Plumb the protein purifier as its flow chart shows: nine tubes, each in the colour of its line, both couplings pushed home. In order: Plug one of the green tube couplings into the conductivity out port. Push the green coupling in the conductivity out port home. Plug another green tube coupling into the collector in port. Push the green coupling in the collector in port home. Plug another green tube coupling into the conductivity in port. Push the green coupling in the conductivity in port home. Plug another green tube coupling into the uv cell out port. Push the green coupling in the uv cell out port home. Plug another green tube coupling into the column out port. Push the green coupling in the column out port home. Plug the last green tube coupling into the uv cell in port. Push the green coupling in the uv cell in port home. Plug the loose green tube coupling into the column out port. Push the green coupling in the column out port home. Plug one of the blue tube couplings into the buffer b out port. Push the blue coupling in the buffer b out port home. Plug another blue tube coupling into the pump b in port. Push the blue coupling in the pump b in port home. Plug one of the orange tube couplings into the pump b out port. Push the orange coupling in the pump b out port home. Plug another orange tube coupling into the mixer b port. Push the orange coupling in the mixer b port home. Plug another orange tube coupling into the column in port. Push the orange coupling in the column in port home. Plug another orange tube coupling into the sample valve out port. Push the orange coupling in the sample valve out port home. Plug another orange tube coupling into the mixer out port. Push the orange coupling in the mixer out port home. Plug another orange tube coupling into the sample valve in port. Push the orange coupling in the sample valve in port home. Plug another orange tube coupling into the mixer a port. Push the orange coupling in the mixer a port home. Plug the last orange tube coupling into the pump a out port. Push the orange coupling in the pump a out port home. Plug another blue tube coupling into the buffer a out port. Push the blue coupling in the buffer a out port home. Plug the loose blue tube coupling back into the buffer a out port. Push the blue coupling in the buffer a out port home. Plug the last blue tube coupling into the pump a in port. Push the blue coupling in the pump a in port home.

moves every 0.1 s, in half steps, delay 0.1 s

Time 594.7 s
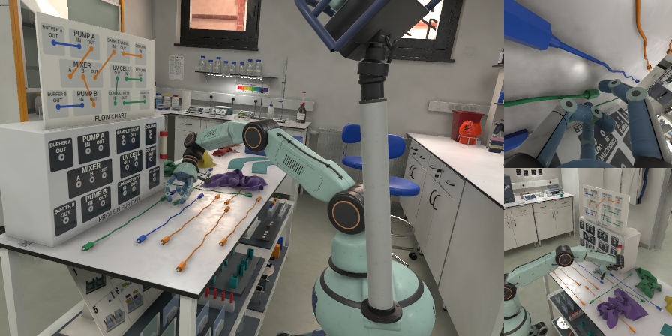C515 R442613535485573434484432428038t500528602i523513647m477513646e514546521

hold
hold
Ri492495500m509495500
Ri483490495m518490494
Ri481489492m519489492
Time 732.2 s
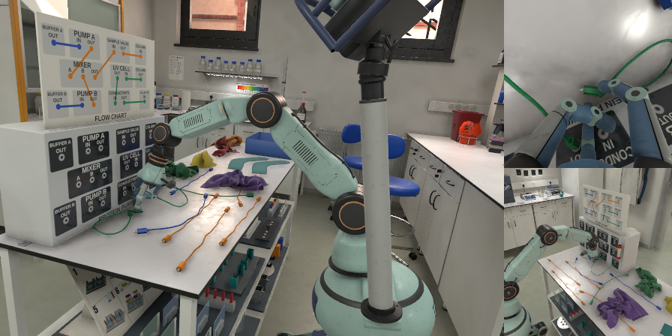C515 R418610507470594486416467457038t500529603i523513647m477513647e514522489

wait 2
R500500500
hold
Ri491495500m508495500
Ri482490494m517490495
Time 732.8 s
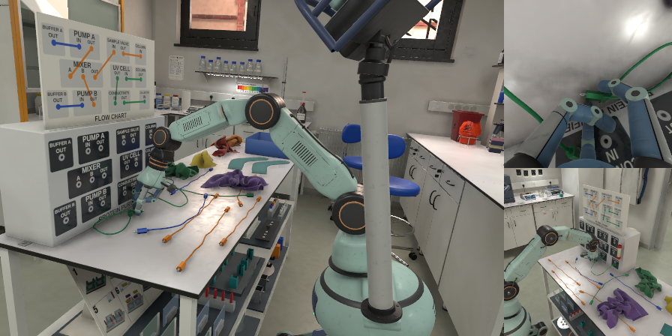C515 R418612507470594485416467457038t500529603i523513647m477513647e513523490

Ri481489492m519489493
Ri481489490m519489490
Ri480491488m521491487
Ri479493487m522495487
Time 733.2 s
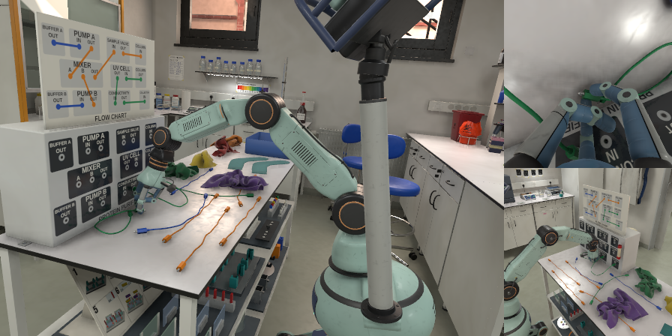C515 R418612507470594485416467457019t500528603i512502644m487501644e513523490

Ri480496488
Rm521500489
hold
Rt500500499i479496487
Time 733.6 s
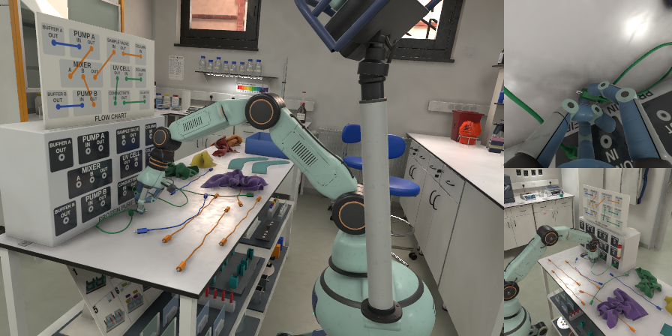C515 R418612507470594485416467457019t500528603i512501643m488499643e513523490

hold
hold
hold
R503478494
R506458483500498500500
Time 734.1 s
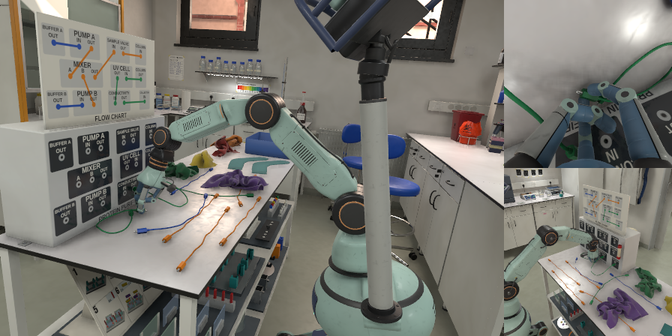C515 R418612507470594485416467457019t500529602i512501643m488499643e513523490

R514450458500492500500
R520454435500484497500
R519466422500468497500
R513482419500454500500
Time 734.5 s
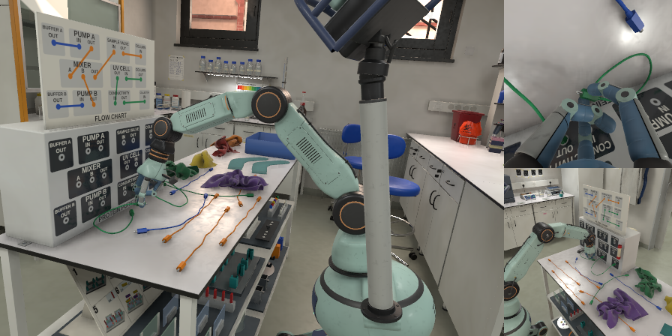C515 R421602498472594484419467452019t500528602i512501643m488499643e518517486

R507490425499446501500
R503494432499442499500
R498498438499444499500
R493500439499444499500
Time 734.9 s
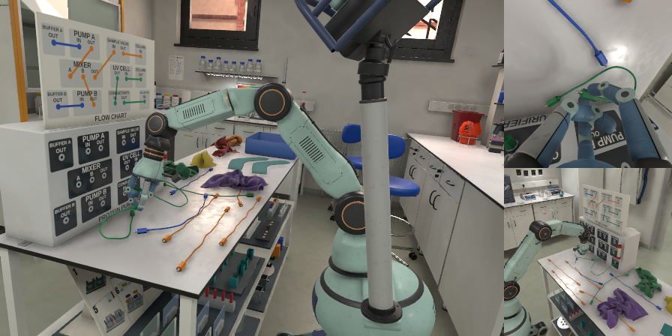C515 R423599480481595474446468422019t500529602i512501643m488499643e516517481

R492500438499442499500
R492502441497444500500
R489506438499444501500
R486508438500444500500
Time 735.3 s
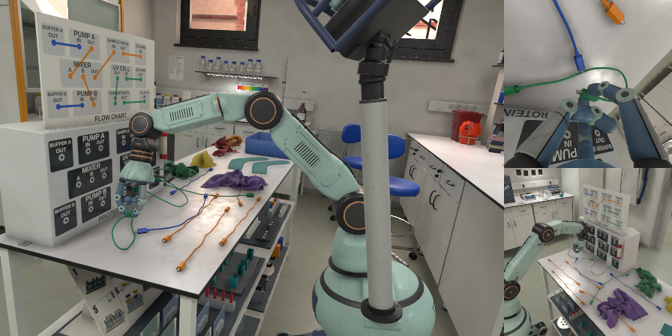C515 R422599468493595468478468408019t500529602i512501643m488499643e511522478

R485514433500444500500
R483522432499446499500
R483536435499452499500
R483546446499464501500
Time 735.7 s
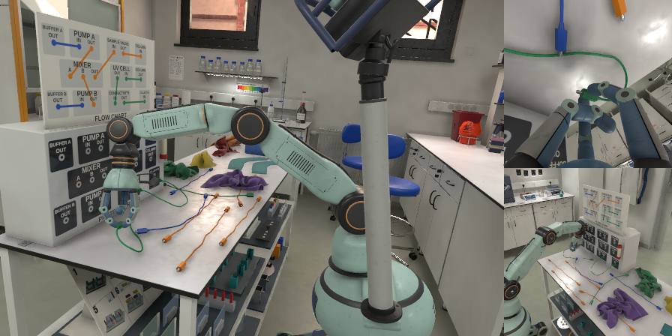C515 R419603452508595469522468408019t500528602i512501643m488499643e499538470

R490546465499478501500
R496536484
R497520494
R499508499
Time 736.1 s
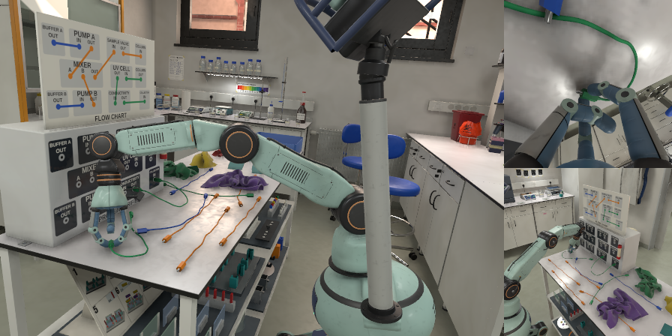C515 R417612446512595470534468412019t500529602i512501643m488499643e496544468

hold
R501500501
hold
R500500500
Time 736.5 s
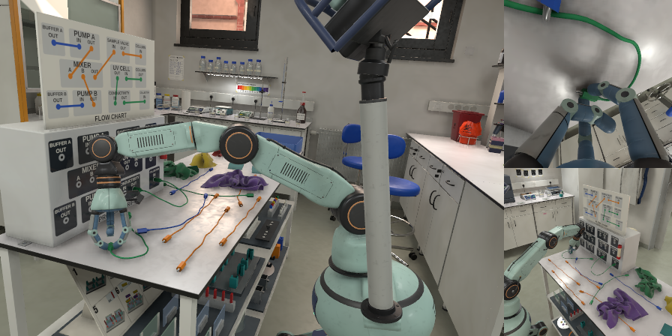C515 R417612446512595470534468412019t500528602i512501643m488499643e496544468

Ri497501497m502503498
Ri510506498m490506498
Ri510506498m490506498
Rt500500501i510505498m490505498
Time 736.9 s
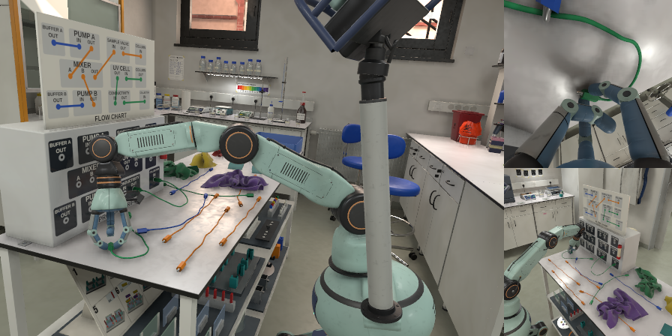C515 R417612446512595470534468412022t500529602i514503642m486501642e496544468

Ri511508502m489509502
Ri505506504m495508504
Ri501504505m500506505
Ri498502504
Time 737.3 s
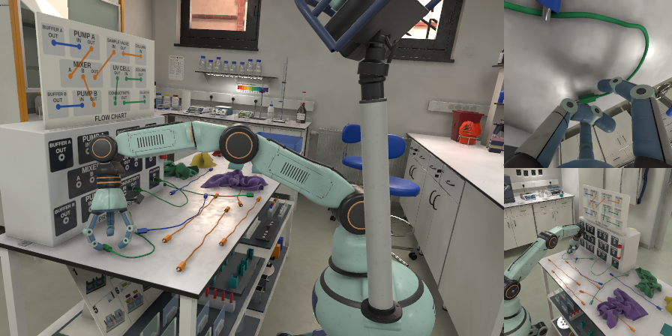C515 R417612446512595470534468412041t500529602i526511643m474510643e496544468

Ri497500502m503501502
Ri498500501
hold
hold
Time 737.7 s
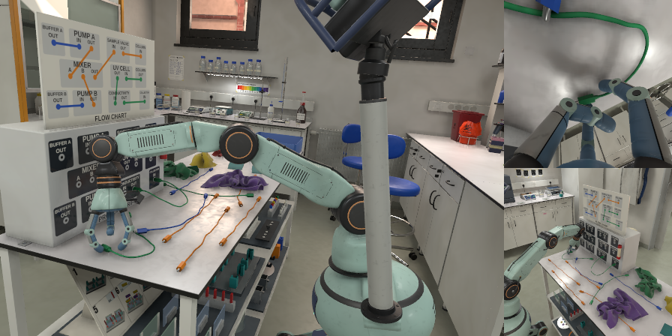C515 R417612446512595470534468412039t500529603i524513646m476513646e496544468

R500486500
R500470500
R500460500
R500456500
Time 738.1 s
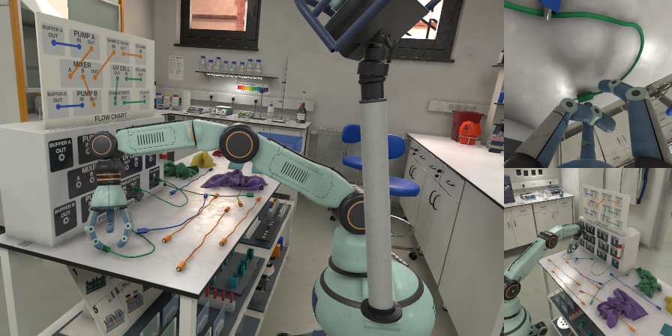C515 R417609446511595470534468412039t500528603i523513647m477513646e496543468

R500450500
R500450500
R500466500
R500488500
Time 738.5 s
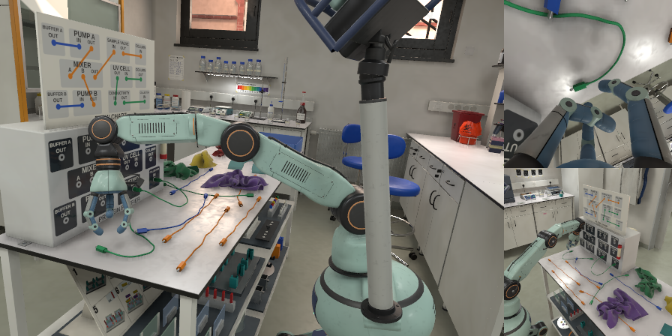C515 R417599446511595470534468412039t500529603i523513647m477513646e497542467

hold
hold
hold
hold
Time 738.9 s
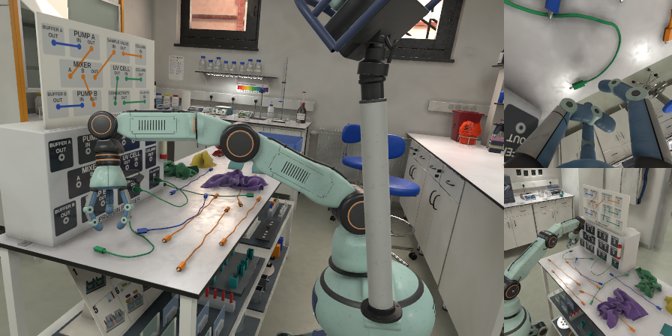C515 R417597446511595470534468412039t500529603i523513647m477513646e496543467

hold
hold
hold
hold
